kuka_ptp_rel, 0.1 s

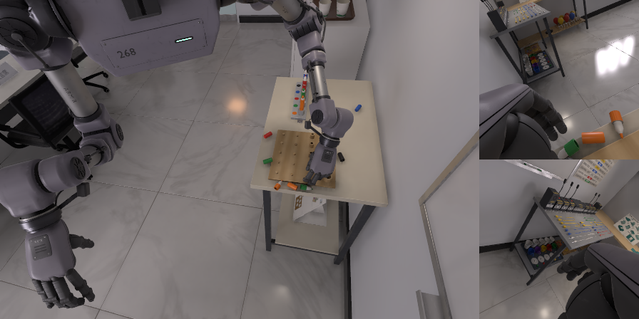R joints -11 4 136 2 -88 3, 380 -280 308, 0 0 -100, 100 0 0, 96, tips 15 -12 123, 26 105 124, 5 106 125, -16 106 122, -40 102 103. L joints -43 40 107 66 -40 -33, 170 360 80, -24 -18 -95, -87 48 13, 31, tips 15 -24 124, 23 -70 125, 5 -70 126, -11 -40 66, -27 -38 59. Torso joints 619. Base. Camera 648 42 849, -63 10 -77, 28 95 -10

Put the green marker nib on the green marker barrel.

R: PTP_REL {A1 -0.01, A2 -0.24, A3 -0.02, A4 -0.13, A5 0.02, A6 -0.16}
L: PTP_REL {A1 0.72, A2 -0.28, A3 -1.50, A4 2.15, A5 -0.15, A6 -1.47}
L: GRIP(31.3)
